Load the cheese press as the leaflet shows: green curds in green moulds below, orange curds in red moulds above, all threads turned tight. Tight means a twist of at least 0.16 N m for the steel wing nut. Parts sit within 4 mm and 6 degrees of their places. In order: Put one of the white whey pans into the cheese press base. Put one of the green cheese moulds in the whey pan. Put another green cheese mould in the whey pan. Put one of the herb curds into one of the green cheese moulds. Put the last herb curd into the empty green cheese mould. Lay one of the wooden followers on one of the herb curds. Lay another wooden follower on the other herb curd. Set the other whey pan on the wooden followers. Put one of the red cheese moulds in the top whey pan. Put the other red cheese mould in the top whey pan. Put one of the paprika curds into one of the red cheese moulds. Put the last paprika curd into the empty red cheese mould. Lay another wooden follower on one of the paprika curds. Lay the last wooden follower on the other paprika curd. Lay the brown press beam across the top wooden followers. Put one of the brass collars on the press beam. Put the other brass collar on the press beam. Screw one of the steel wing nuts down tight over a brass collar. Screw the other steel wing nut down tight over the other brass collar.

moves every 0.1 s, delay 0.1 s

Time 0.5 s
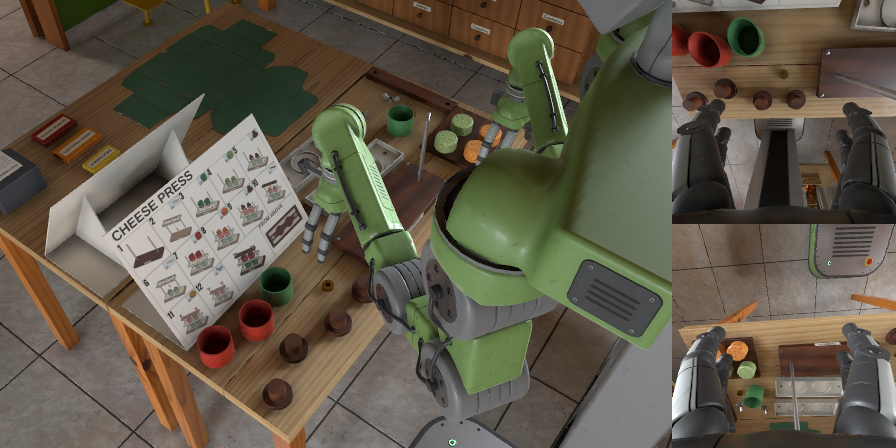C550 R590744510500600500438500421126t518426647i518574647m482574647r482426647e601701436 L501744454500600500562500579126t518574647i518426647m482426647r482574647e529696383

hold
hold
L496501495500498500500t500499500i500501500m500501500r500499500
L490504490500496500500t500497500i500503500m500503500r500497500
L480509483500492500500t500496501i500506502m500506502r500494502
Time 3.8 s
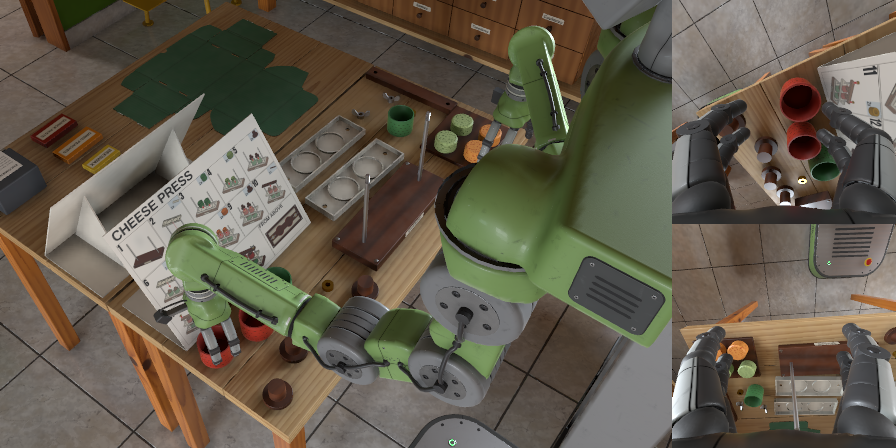C550 R590743510500600500438500421126t518426647i518574647m482574647r482426647e601701436 L444770410500600501451500587084t518550646i518450647m482450647r482549647e510706370

Re500507503 Le499499500
hold
hold
hold
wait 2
B501495502
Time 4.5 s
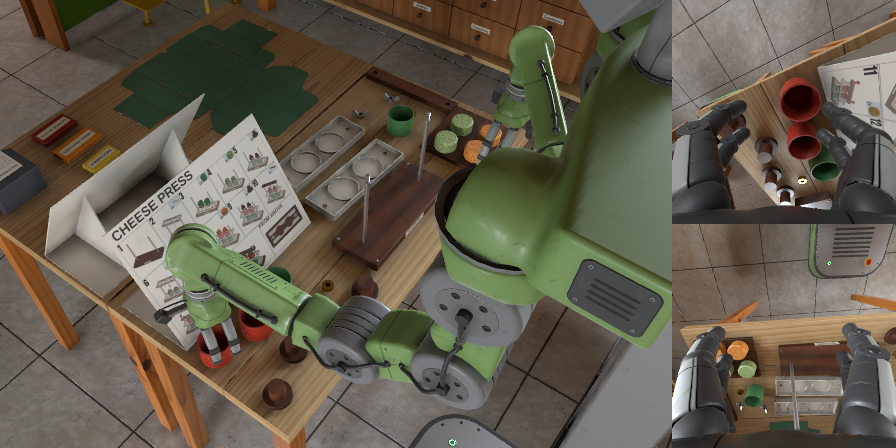C550 R590743510500600500438500421126t518426647i518574647m482574647r482426647e601703437 L444770410500600500451500587084t518550646i518450647m482450647r482549647e510706370

B503488505
B505480509
B508472512
B510464516
B511457519
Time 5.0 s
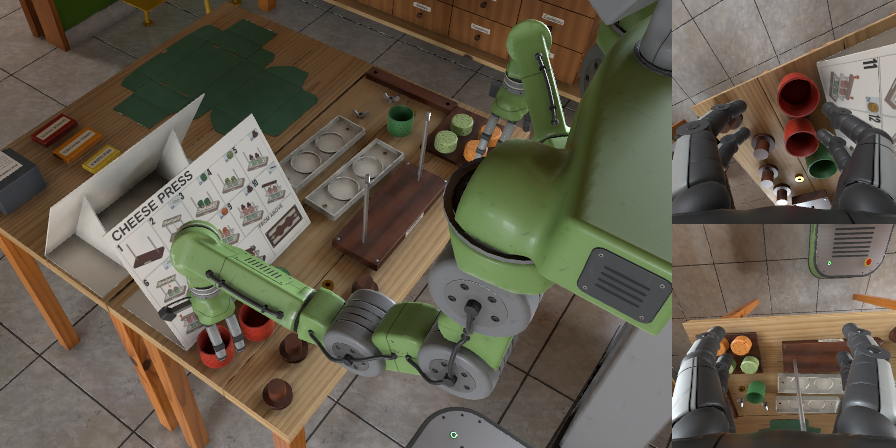C550 R590743519500600500441500419126t518426647i518574647m482574647r482426647e603703449 L446770415500600501449499586084t518550646i518450647m482450647r482549647e515706379

B513452521
B515447523
B516443524
B516439526
B517438527
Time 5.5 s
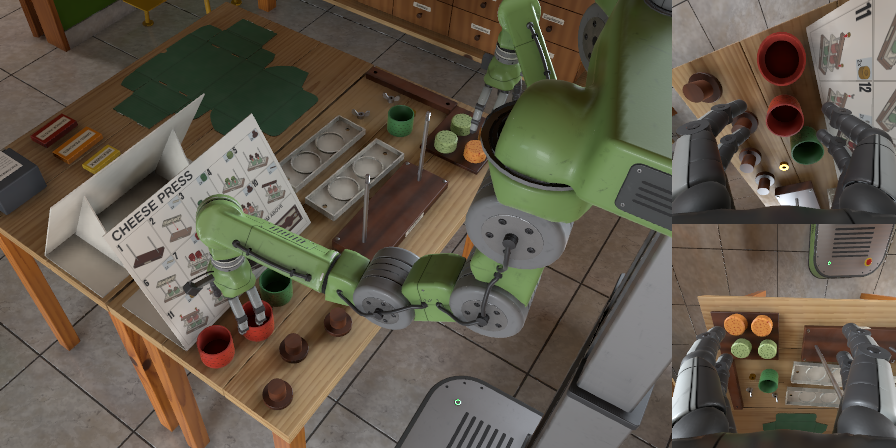C550 R589743545500600500448500415126t518426647i518574647m482574647r482426647e608703478 L454770430500600501442500581084t518550646i518450647m482450647r482549647e526706400

B518437528
B518436528
B517437527
B516440526
B515444525
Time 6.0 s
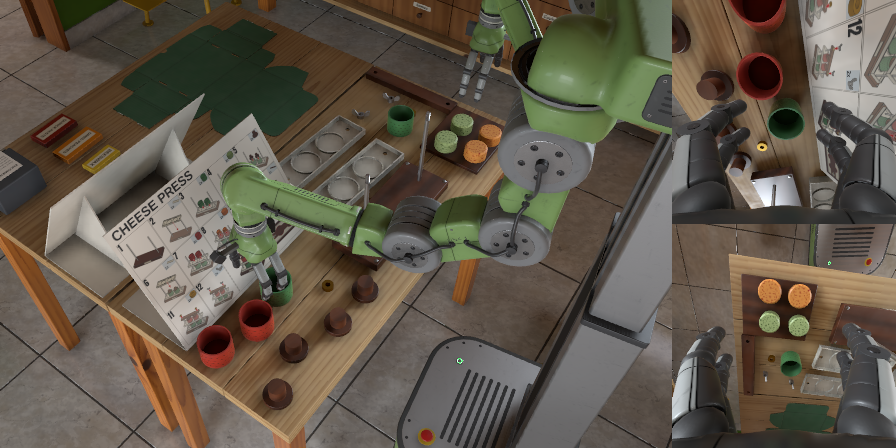C550 R584744578500600500457499410126t518426647i518574647m482574647r482426647e610703512 L462770449500600500434500575084t518550646i518450647m482450647r482549647e536706426

B514448523
B513453521
B511459518
B509465515
B507473512
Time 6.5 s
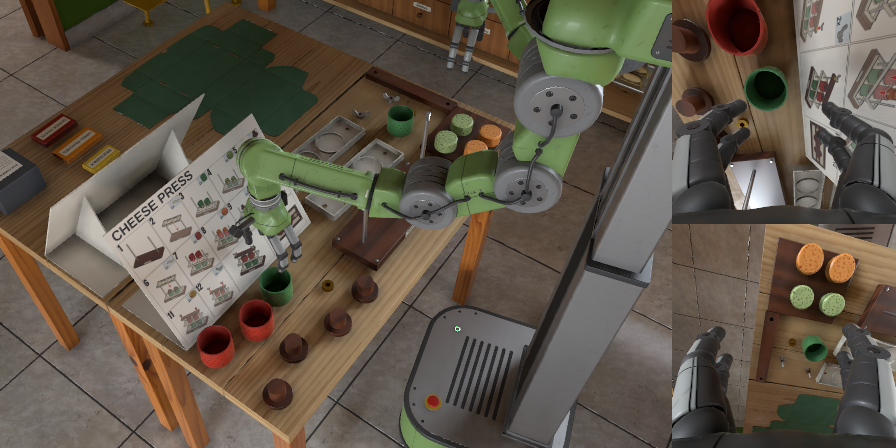C550 R578744602500600499464499407126t518426647i518574647m482574647r482426647e610703536 L467770464500600500428500570084t518550646i518450647m482450647r482549647e542706445

B505481508
B503489505
hold
hold
hold
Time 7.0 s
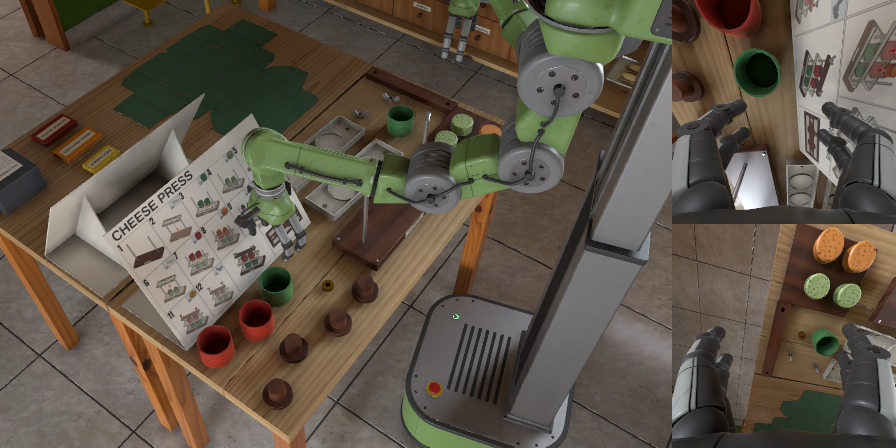C550 R576744608500600500466499406126t518426647i518574647m482574647r482426647e609703541 L468770468500600500427500568084t518550646i518450647m482450647r482549647e543706449

hold
hold
hold
R496502498500499500500
R488505493500497500500t500502500i500498500m500498500r500502500e499499498
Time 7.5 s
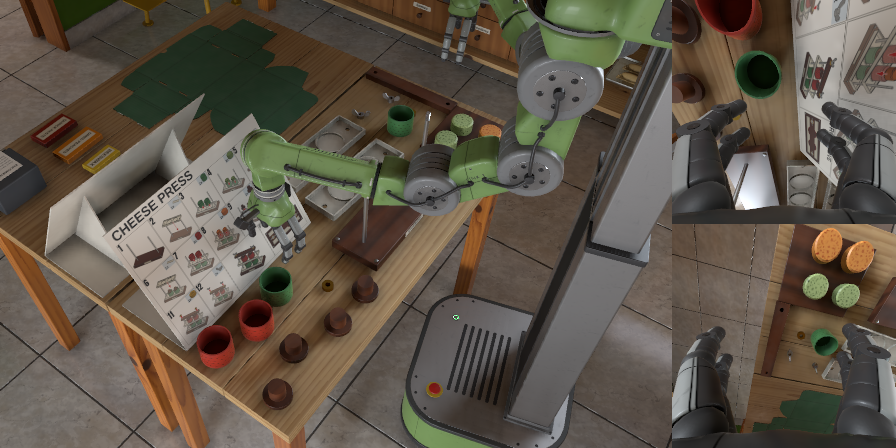C550 R576744608500600500466500406126t518426647i518574647m482574647r482426647e609703541 L468770468500600500427500568084t518550646i518450647m482450647r482549647e543706450

R477509487500493500500t500504501i500493502m500493502r500507502e498501497
R466514481500490500500t500502500i500498500m500498500r500502500e497504498
R457518477500486500500t500504501i500494502m500494502r500506502
R452520475500482501500t500512503i500483504m500483504r500517504
R450522475500479501500t500502499i500499499m500499499r500501499
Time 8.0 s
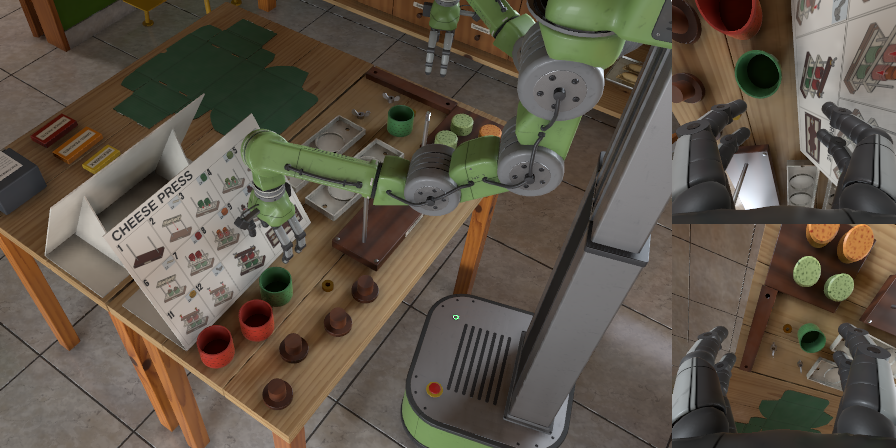C550 R559751599501600500484500401122t518430647i518568648m482568648r482432648e606706541 L468770467500600501427500568084t518550646i518450647m482450647r482549647e543706450

R449522474500477501500t500506502i500490502m500490502r500510502
R449521474500475501500t500495498i500509497m500509497r500491497
R449521474500475501500t500500499i500501499m500501499r500500499
R449521473500475501500t500511501i500485501m500485501r500515501
R449521473500474502500t500503499i500500498m500500498r500500498
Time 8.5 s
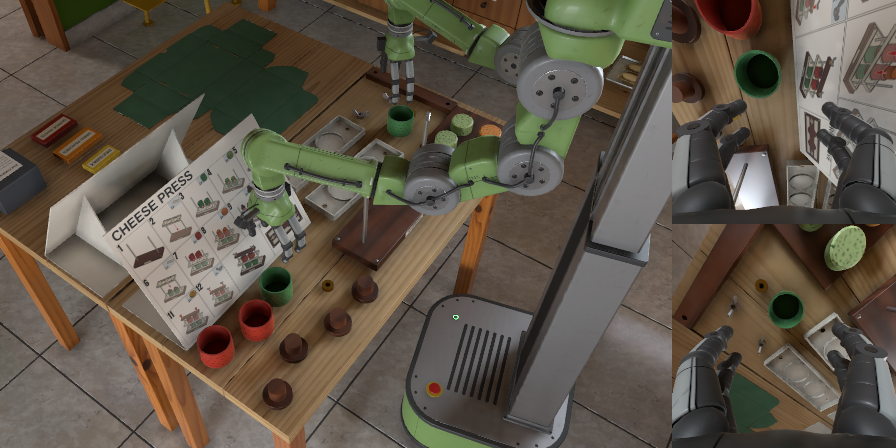C550 R532763585502600500527500404114t518434647i518564648m482564648r482436648e594709545 L468770468500600500427500568084t518550646i518450647m482450647r482549647e543706450

R449521474500475502500t500501499i500501498m500501498r500499498
R449521474500476501500t500504499i500499499m500499499r500502499
R449521474499478501500t500516500i500480501m500480501r500520501
R450521474499480502500t500502499i500499499m500499499r500501499
R455518477500483502500t500496499
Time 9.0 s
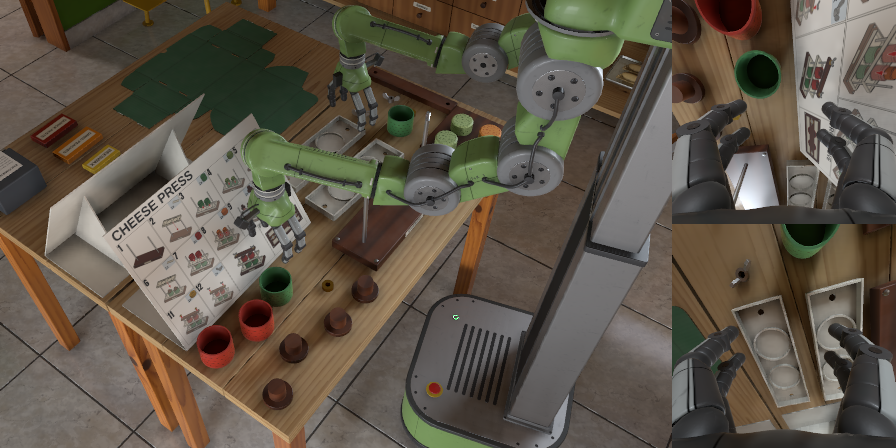C550 R504775571502600500565499424085t518449648i518550649m482550649r482451649e574707546 L468770468500600500427500568084t518550646i518450647m482450647r482549647e544706449

R461515480500487502500t500492499
R472510485500492502500i500505499m500505499
R484506491500496501500
R494502497500498501500
R499500499
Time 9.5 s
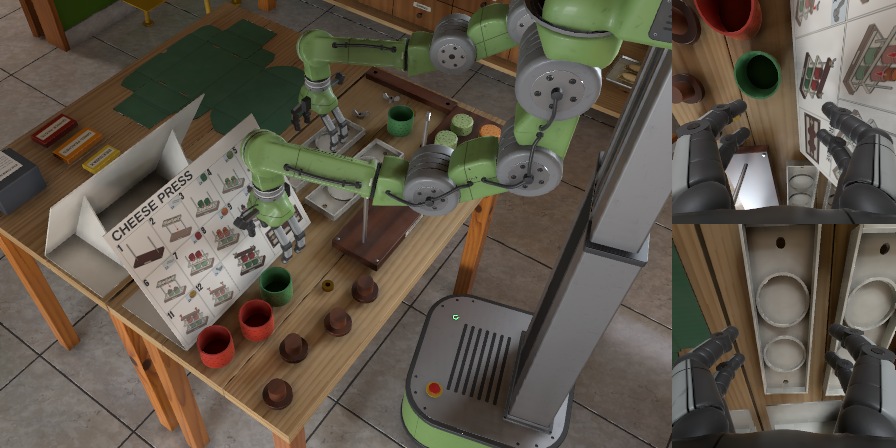C550 R488782563501600500578499437100t518442647i518558647m482558647r482442647e561702546 L468770467500600501427500568084t518550646i518450647m482450647r482549647e544706449

hold
hold
hold
hold
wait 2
R502498500
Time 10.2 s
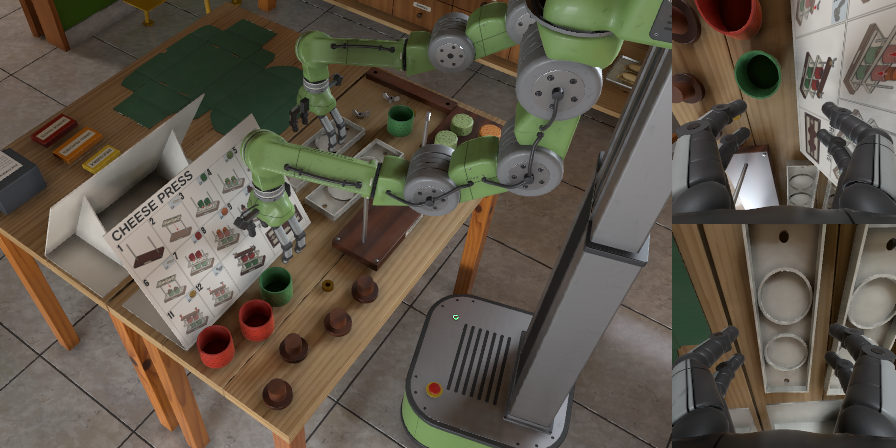C550 R488782563500600500578500437101t518442647i518558647m482558647r482442647e562702546 L468770467500600501427500568084t518550646i518450647m482450647r482549647e544706449

hold
hold
hold
R501507499
R501515498
R501522498
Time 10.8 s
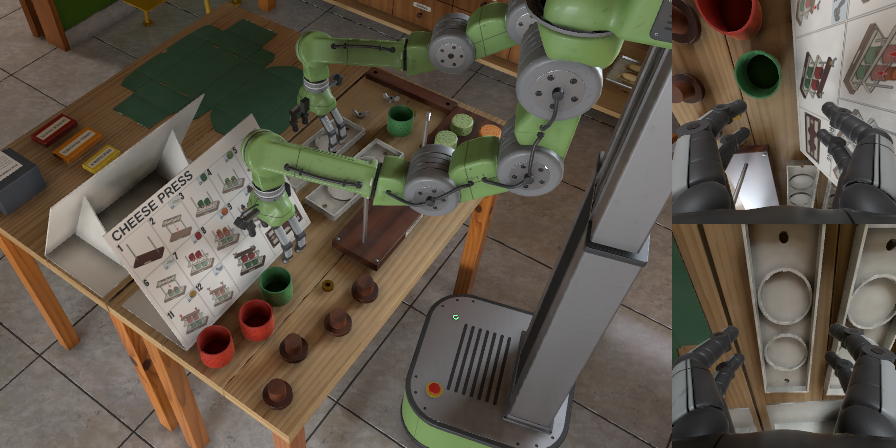C550 R488784563500600500578500437101t518442647i518558647m482558647r482442647e561703546 L468770467500600501427500568084t518550646i518450647m482450647r482549647e544706449

R502525498t500506500i500498500m500498500r500503500
R502522499t500509500i500492500m500492500r500509500
R502516499t500507500i500490500m500490500r500505500
R501508500t500502500i500495500m500495500r500505500
R502504500t500497500i500499500m500499500
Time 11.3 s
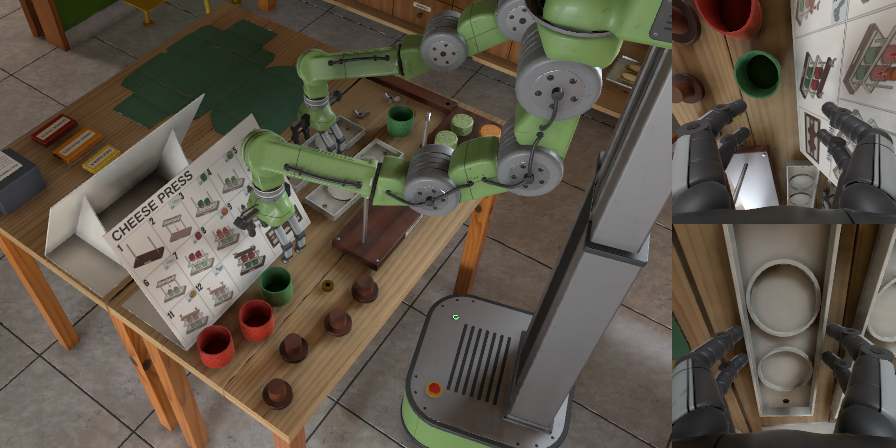C550 R488794562501600500578499437089t518448647i518554647m482553647r482447646e558702546 L468770467500600501427500568084t518550646i518450647m482450647r482549647e544706449

Rt500507501i500486501m500487501r500516501
Rt500517500i500472499m500472499r500529498
Rt500524498i500462495m500462495r500539494
R501499500t500523498r500538494
R502493499
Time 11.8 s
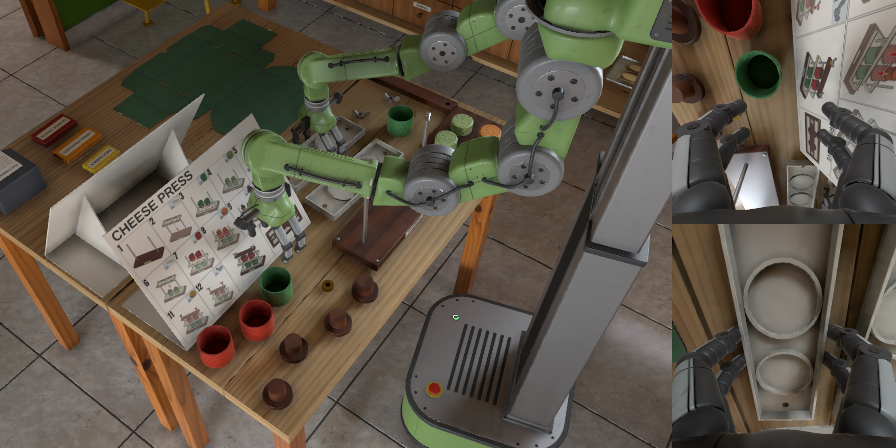C550 R488795562500600500578500437086t518449647i518551647m482551647r482449647e557701547 L468770467500600501427500568084t518550646i518450647m482450647r482549647e544706449

R503485498
R507473492
R514463485r500537495
R520455479
R524451474500500500500t500521499i500465496m500465496r500536496
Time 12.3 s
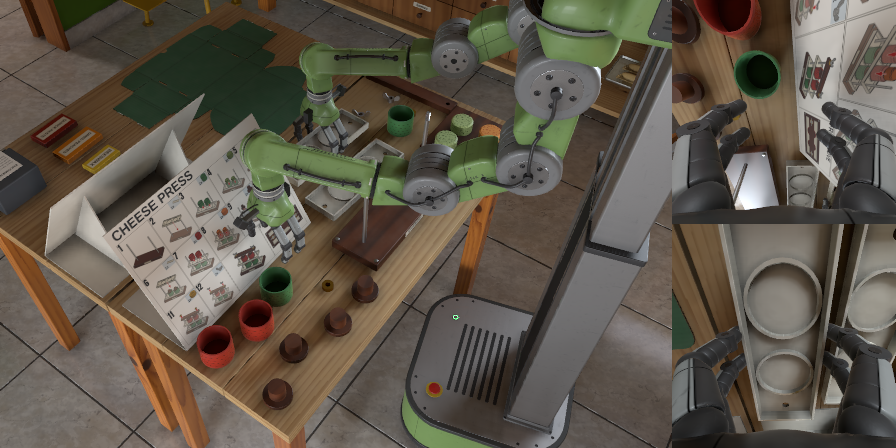C550 R492783558500600500578500437086t518449647i518551647m482551647r482449646e569706542 L468770468500600501427500568084t518550646i518450647m482450647r482549647e544706449

R525450471
R526452470t500520499i500466496m500467496r500535496
R526453471
R526453470t500520499i500467496r500535496e516493491
R526453469i500468496m500468496r500534496e516489491 Le499500500
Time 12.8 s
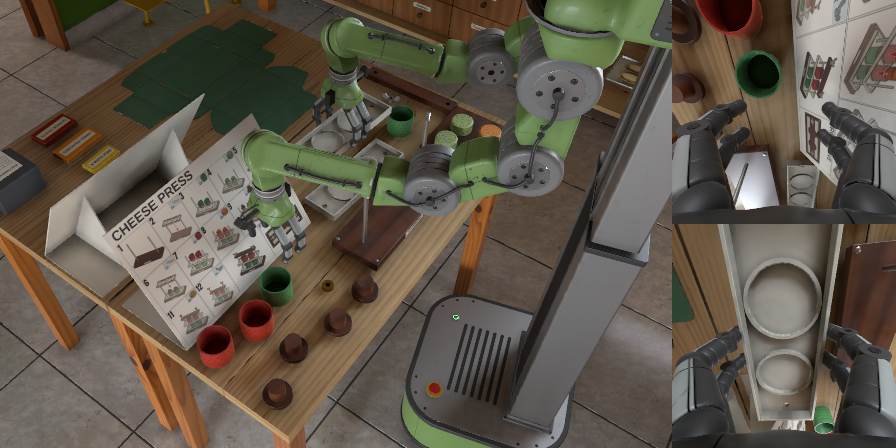C550 R505757543499600501578502437086t518449647i518551647m482551647r482449647e584705536 L468770467500600501427500568084t518550646i518450647m482450647r482549647e543706449

R527455468499499499500t500519499
R529457467499498499500
R531459465500497498500
R532463463500497498500
R532471463
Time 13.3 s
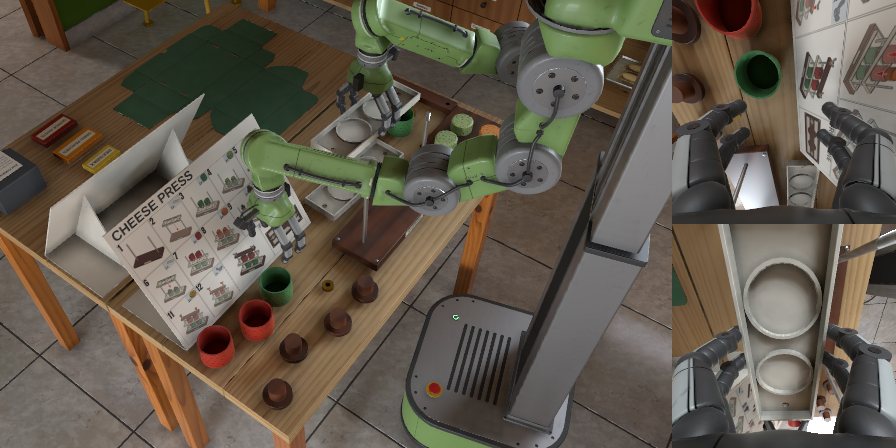C550 R520734525499600501580502440086t518449647i518551647m482551647r482449647e595695532 L468770467500600501427500568084t518550646i518450647m482450647r482549647e543706450

R530486465499498499500
R526501470499498499500
R518509480
R509510490499499499500
R504507496
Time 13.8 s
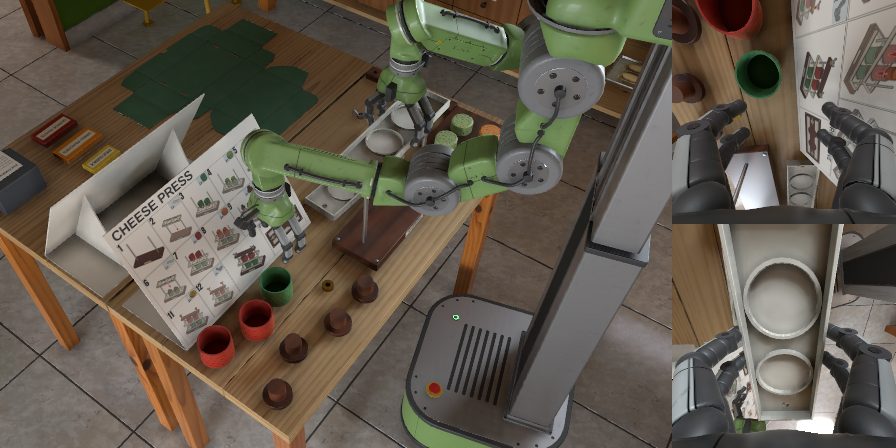C550 R533731510499600501581501442086t518449647i518551647m482551647r482449647e603694531 L468770467500600501427500568084t518550646i518450647m482450647r482549647e543706450

R502503499
hold
hold
hold
hold
R502504500
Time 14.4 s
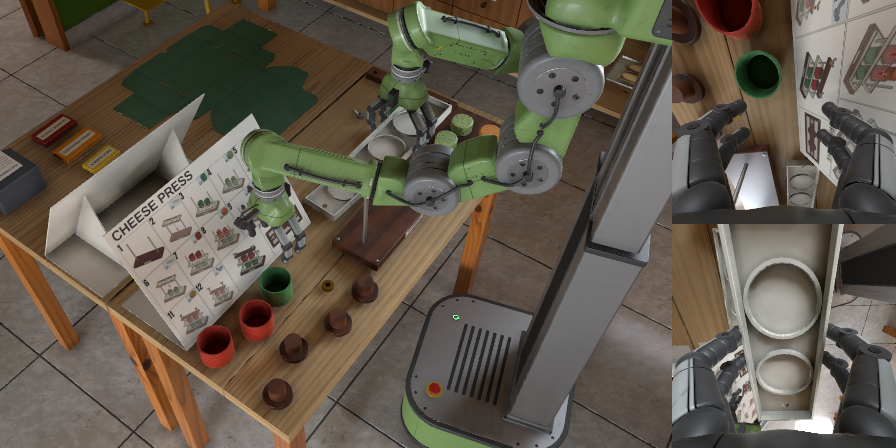C550 R533733510500600500582500442086t518449647i518551647m482551647r482449647e604694531 L468770467500600501427500568084t518550646i518450647m482450647r482549647e543706450

R502508500500500499500
R502509500
R502507500
R502504500
hold
